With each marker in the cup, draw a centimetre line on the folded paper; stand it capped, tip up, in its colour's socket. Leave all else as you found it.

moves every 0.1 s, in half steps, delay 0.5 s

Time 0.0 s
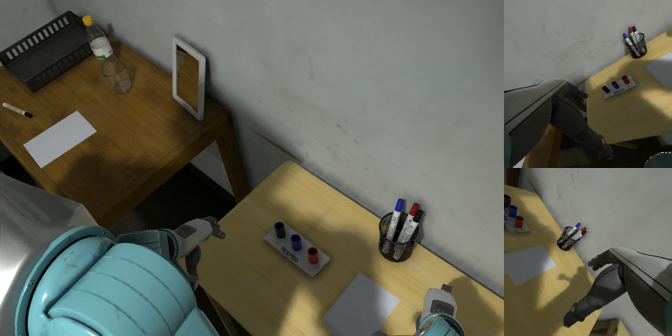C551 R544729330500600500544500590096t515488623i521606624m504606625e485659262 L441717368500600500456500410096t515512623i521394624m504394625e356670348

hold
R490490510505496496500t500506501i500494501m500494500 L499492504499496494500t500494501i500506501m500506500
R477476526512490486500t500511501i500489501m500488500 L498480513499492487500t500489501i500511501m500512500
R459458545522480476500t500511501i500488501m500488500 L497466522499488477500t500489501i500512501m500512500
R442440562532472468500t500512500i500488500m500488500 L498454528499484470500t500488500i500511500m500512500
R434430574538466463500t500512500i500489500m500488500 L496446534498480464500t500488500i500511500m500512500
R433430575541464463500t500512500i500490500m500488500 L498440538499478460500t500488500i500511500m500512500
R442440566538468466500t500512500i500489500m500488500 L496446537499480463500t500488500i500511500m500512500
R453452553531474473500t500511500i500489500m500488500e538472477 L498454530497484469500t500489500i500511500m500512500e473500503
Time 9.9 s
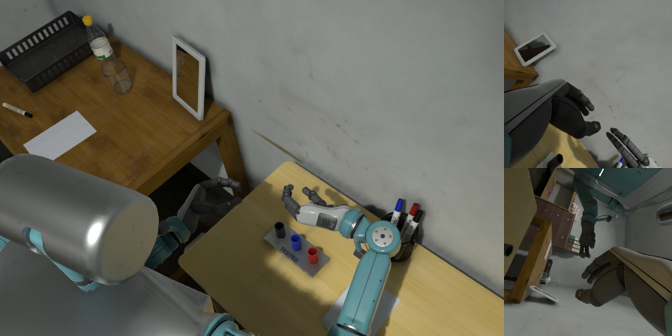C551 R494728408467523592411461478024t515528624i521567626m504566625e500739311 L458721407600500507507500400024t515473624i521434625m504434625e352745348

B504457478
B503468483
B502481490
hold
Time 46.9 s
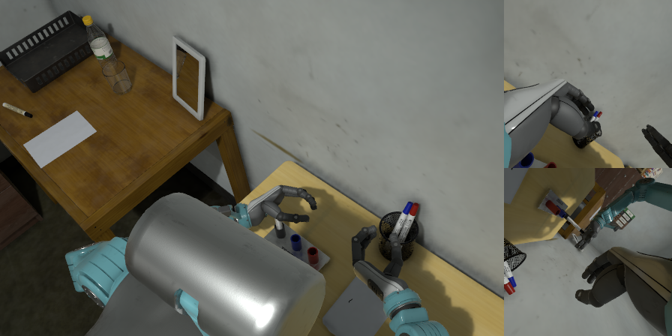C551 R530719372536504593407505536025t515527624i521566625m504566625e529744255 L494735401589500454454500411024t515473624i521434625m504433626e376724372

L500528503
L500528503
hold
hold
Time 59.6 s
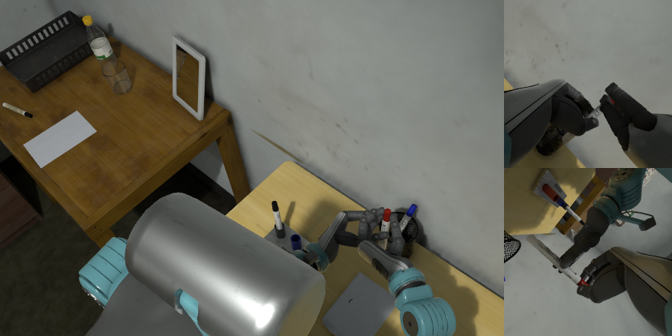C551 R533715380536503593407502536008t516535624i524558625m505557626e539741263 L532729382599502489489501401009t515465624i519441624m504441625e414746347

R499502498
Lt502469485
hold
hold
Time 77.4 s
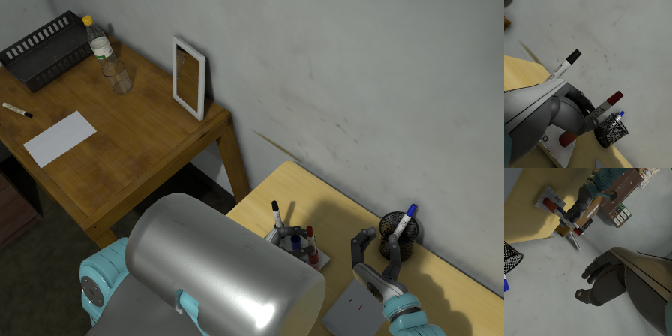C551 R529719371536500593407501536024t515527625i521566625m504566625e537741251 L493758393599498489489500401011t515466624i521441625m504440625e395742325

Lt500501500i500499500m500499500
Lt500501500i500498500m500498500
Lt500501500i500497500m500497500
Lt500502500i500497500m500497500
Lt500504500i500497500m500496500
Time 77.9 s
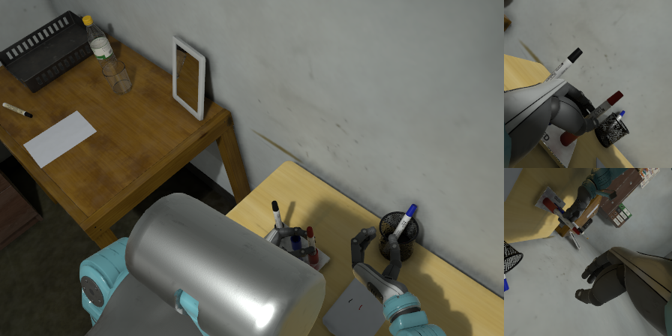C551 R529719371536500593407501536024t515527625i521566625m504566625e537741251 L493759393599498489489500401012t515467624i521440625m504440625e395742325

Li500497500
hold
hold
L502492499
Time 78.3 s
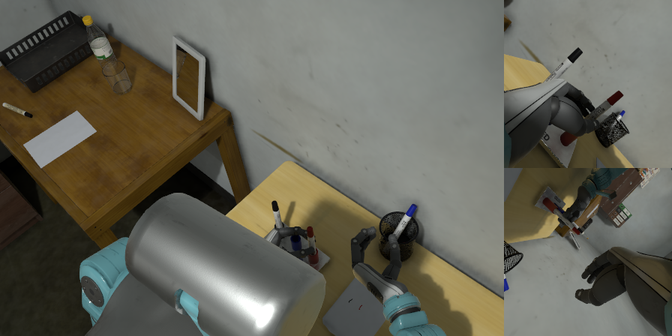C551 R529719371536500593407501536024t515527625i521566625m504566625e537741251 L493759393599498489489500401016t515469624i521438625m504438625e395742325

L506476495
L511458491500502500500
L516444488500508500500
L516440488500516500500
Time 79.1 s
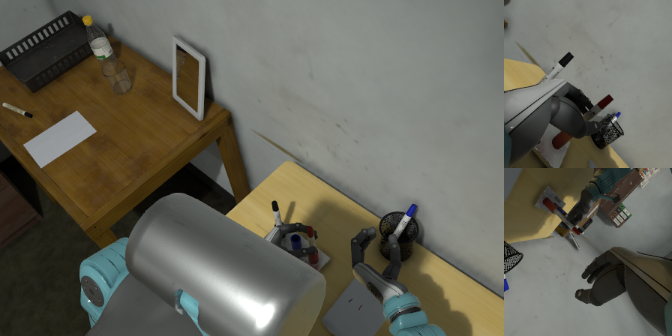C551 R529719371536500593407501536024t515527625i521566625m504566625e537741251 L495753392599498488488500401023t514473624i521434625m504434625e393741326

L511460494501538502500
L511460491500538500500e493446612
L513460490500538500500
L522468483501530502500
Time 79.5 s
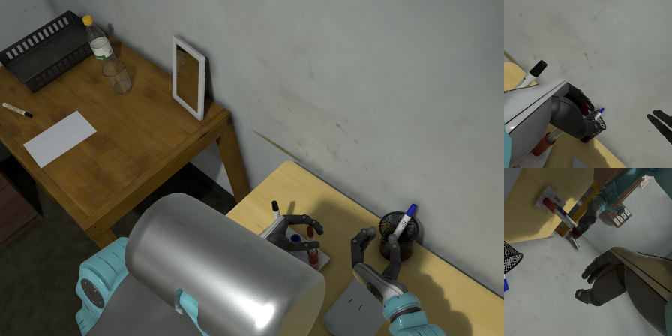C551 R529719371536500593407501536024t515527625i521566625m504566625e537741251 L497742389595499469469500405023t515473624i521434625m504434625e382737345

L540482467501520502500e531480557
L548494458500510500500
L545500463500504500500
L530508474
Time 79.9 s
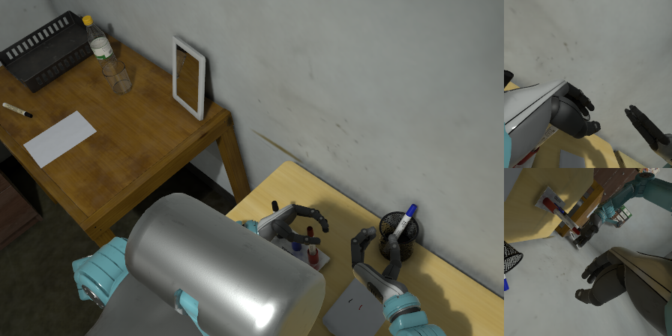C551 R529719371536500593407501536024t515527625i521566625m504566625e537741251 L499734386583499444444500417023t515473624i521434625m504434625e378728369

L513520487
L505528496
L502528499
L502526499
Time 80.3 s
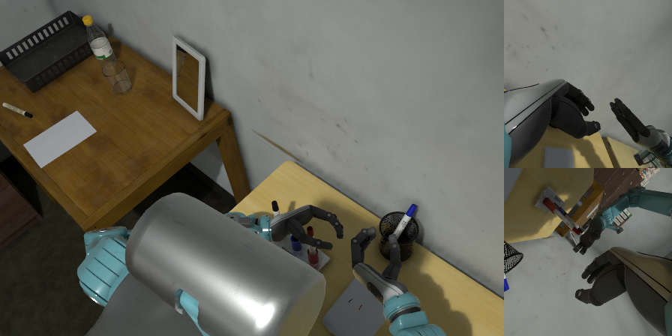C551 R529719371536500593407501536024t515527625i521566625m504566625e537741251 L507731379575500434434500425023t515473624i521434625m504434625e384723381

L502528499
L501528502
L500528503
L498528501
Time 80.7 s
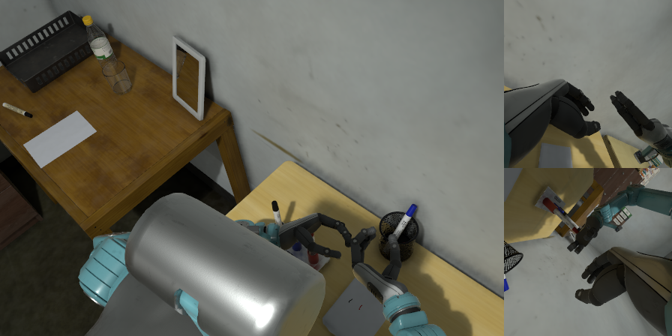C551 R529719371536500593407501536024t515527625i521566625m504566625e537741251 L510735377575500434434500425023t515473624i521434625m504434625e388726380

L500528500
hold
hold
hold
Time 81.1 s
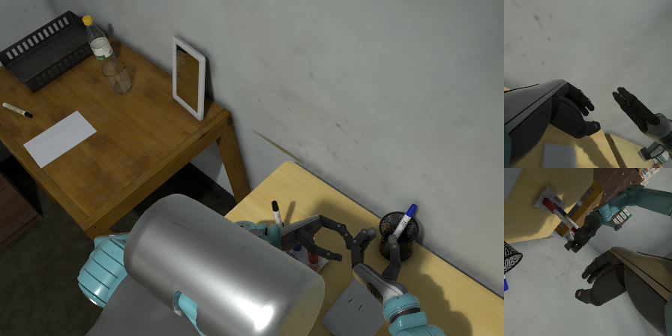C551 R529719371536500593407501536024t515527625i521566625m504566625e537741251 L510736376575504434434503425023t515473624i521434625m504434625e388727380

L501524502
hold
L501520502
L498506501
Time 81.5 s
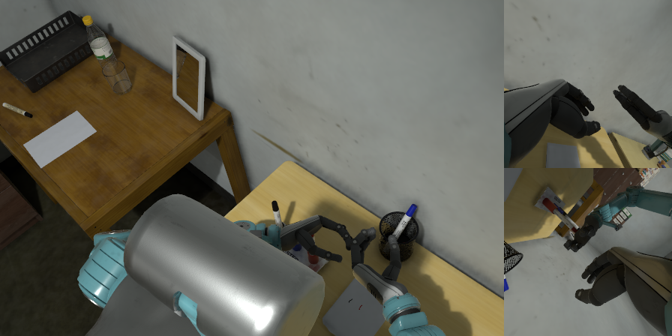C551 R529719371536500593407501536024t515527625i521566625m504566625e537741251 L510737376575507435434503425023t515473624i521434625m504434625e388726381

R504502505 L497490502
R509508511496502505500 L498478501
R516514518491502512500 L501470502488500491500
R525526529485504519500 L502462503492494493500
R533534540480506526500 L505462506496488495500
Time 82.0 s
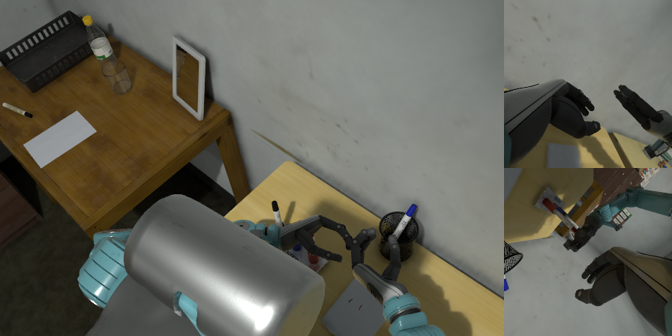C551 R529719371536500593407501536024t515527625i521566625m504566625e537741251 L510737376575508435434503425023t515473624i521434625m504434625e388725381

R538538546476506528500e492506552 L509474511499478498500
R540538545478506530500 L513486513499470498500
R540540545478506530500 L514492515499464498500
R540540545476506528500 L515494516500464500500
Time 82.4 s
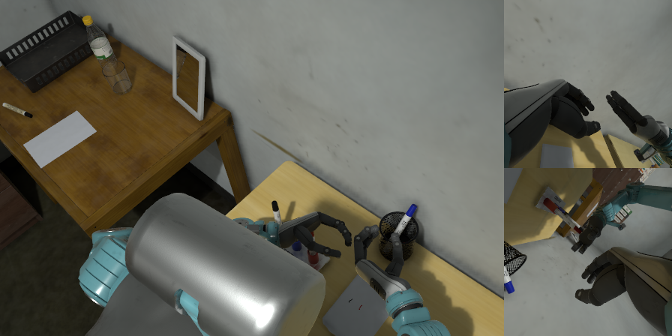C551 R532721374537506593407498537024t515527625i521566625m504566625e537741253 L510732377576502435435500424023t515473624i521434625m504434625e387725382

R538540546478506527500 L515494516500464500500
R537540545480506526500 L517494515500462500500
R533544543485504519500e506492546 L517494515500462500500
R525544539491502512500e513490536 L517496515500466500500
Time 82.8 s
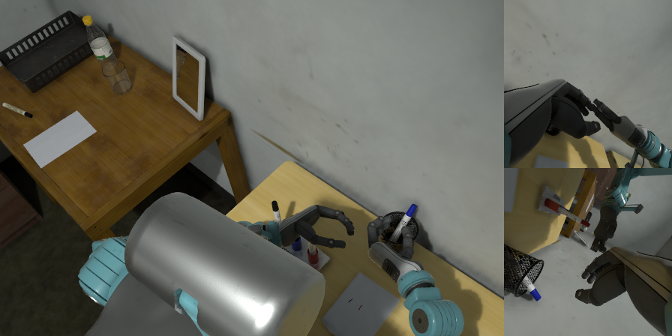C551 R540730383537528589411485542024t515527625i521566625m504566625e537742263 L512727380586500448448500414023t515473624i521434625m504434625e387727378

R516538531e522488518 L511506511500474500500
R510528520e520490510 L506512508500484500500
R505516509e508494504
Re501498502 L500502500500498500500
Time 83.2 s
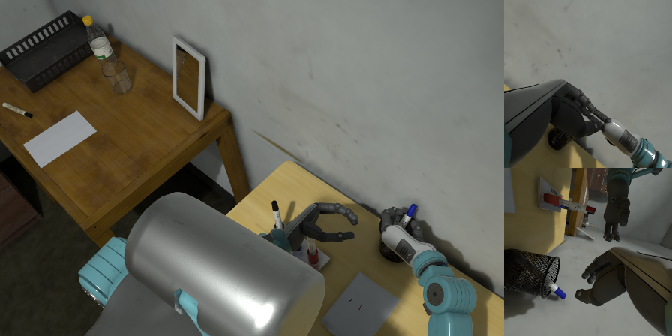C551 R548739392533547582416475549024t515527625i521566625m504566625e540740274 L516726384596500473473500404023t515473624i521434625m504434625e392737364

hold
hold
hold
hold
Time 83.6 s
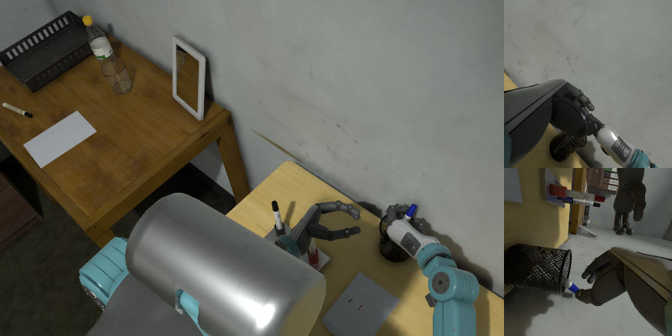C551 R551746398532550580417473550024t515527625i521566625m504566625e543738279 L518727387599500489489500401023t515473624i521434625m504434625e399743352

R501504504
R503506508
R505510514500502497500
R508514517
R508514519
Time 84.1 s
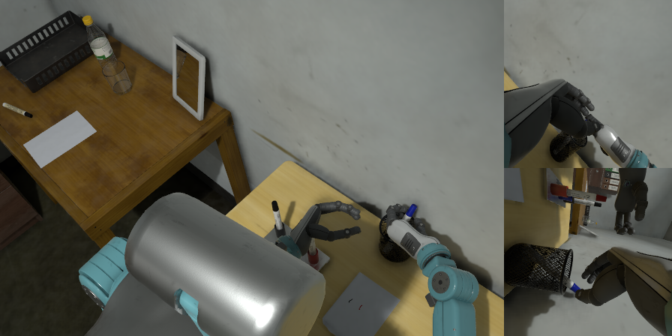C551 R551747398532550580417473550024t515527625i521566625m504566625e543738280 L518727387599500489489500401023t515473624i521434625m504434625e400743351

R508512519
R507510515
R505506509
R501504504
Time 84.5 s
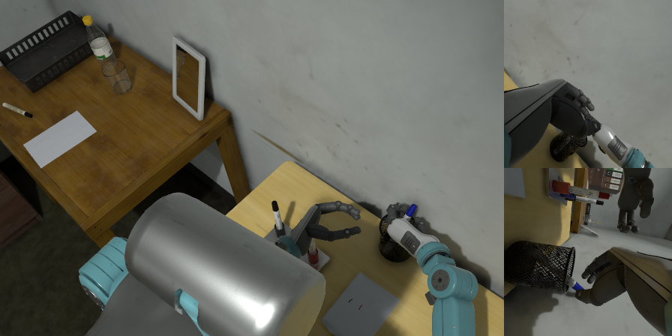C551 R552748400533550580417474550024t515527625i521566625m504566625e543738281 L518727387599500489489500401023t515473624i521434625m504434625e400743351

hold
R500500500
hold
hold
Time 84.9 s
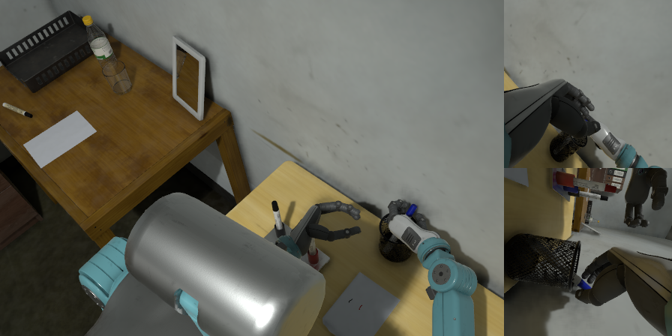C551 R553751403533550580417474550024t515527625i521566625m504566625e543737284 L518727387599500489489500401023t515473624i521434625m504434625e400743351

R501500502t500504500i500498500m500497500
Rt500506500i500496500m500495500e512496499
R501500502t500506500i500496500m500495500
Rt500506500i500495500m500495500
Rt500505500i500495500m500495500
Rt500501500i500499500m500498500
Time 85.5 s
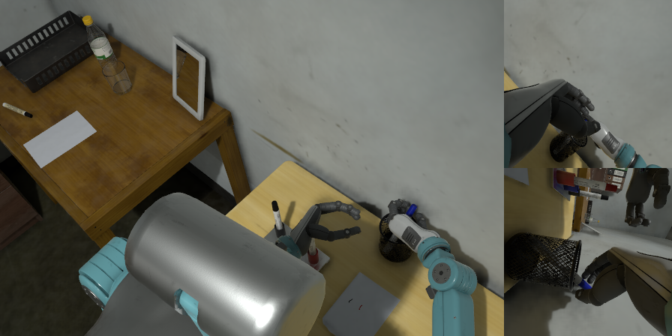C551 R553751404533550580417474550024t515528625i521566625m504566625e543736285 L518727387599500489489500401023t515473624i521434625m504434625e400743351

Rt500505498i500498499
Rt501510496i499496498m500499498
hold
Ri500494499m500497499
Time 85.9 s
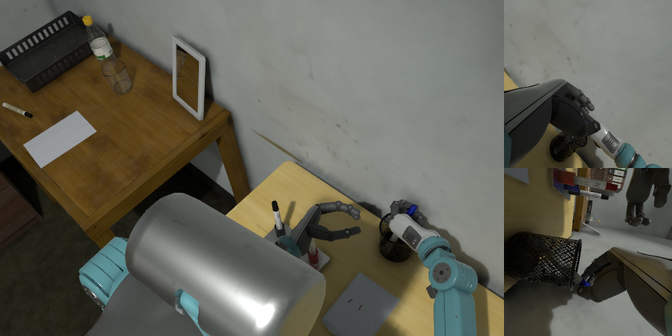C551 R553751404533550580417474550012t515534625i521561626m504561626e545736285 L518727387599500489489500401023t515473624i521434625m504434625e400743351

Rt500507498m500496499
Ri500494498
hold
hold
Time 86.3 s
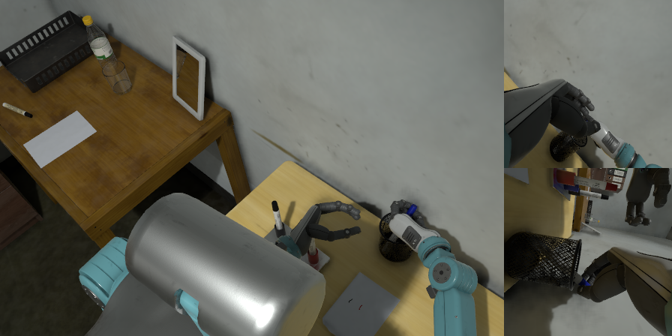C551 R553751404533550580417474550010t515536624i521561625m504561625e545736285 L518727387599500489489500401023t515473624i521434625m504434625e400743351

hold
hold
R500494500t501510497i499494498
R500484500502500499500t501513496i499492497m500495498
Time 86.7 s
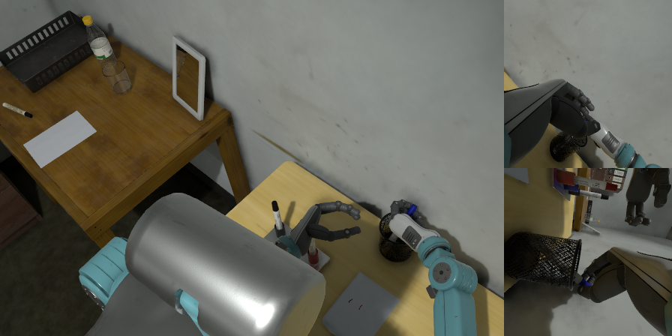C551 R553751404533550580417474550010t515535624i521561625m504560625e545736285 L518727387599500489489500401023t515473624i521434625m504434625e400743351

R499468498503500498500
R496454495506498495500
R491440492511498489500
R487432487515496483500
R481432482521496478500i500492498
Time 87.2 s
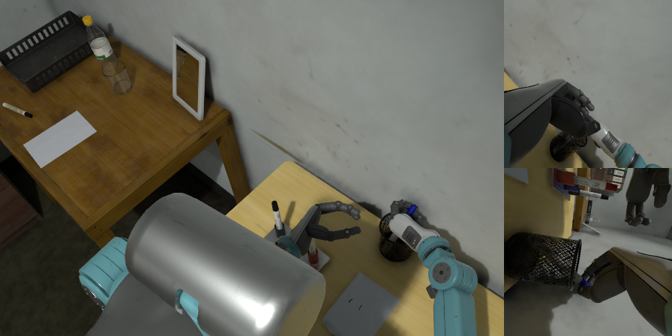C551 R553751404533550580417474550010t515535624i521560625m504560625e545736285 L518727387599500489489500401023t515473624i521434625m504434625e400743351

R476436478525496473500
R473440475526496472500
R472442471525494473500e500506470
R468454459523494477500
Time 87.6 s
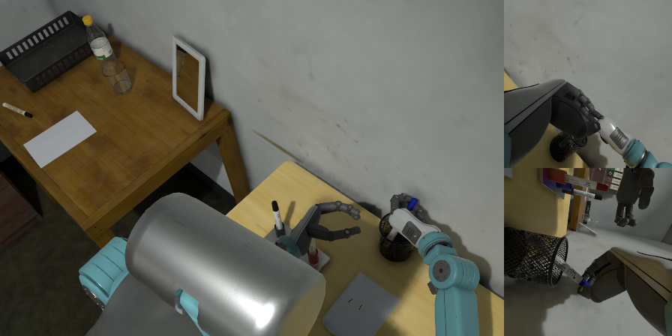C551 R553741403535544583416476548009t515535624i521560625m504559625e546735284 L518727387599500489489500401023t515473624i521434625m504434625e400743351

R461464447521496478500 L503502498
R454474434518496481500 L514502492
R453480430516496485500 L525504483
R462486441513498487500 L530506480
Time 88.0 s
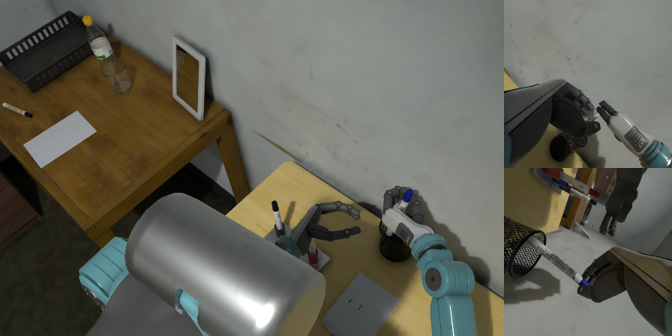C551 R548727399538524589411484543009t515536624i521560625m504560625e547736278 L518727387599500489489500401023t515473624i521434625m504434625e400743351

R473490458508498491500e485506458 L528504478
R484494479505498496500e490504480 L517502487
Re497500492
hold
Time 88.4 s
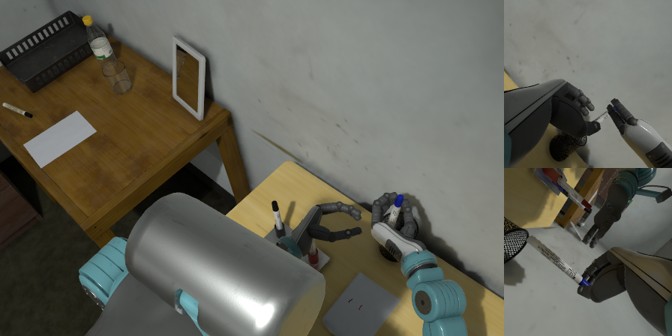C551 R540718388538504593408492538009t515536624i521560625m504560625e546738268 L519727386599500489489500401023t515473624i521434625m504434625e401743350

L500500500
hold
hold
L506500501504500502500
